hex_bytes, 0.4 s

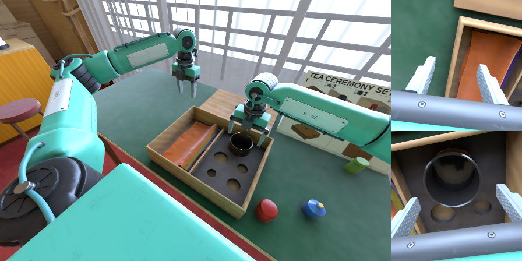R 192 419 374, 1 100 0, 82 0 -57, 110. L -40 343 571, 0 100 0, 83 0 -56, 60. Base. Camera 532, 0 72 69, 100 0 0

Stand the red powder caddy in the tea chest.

58B9BB68B8008008000B780080080080080080073C800800800
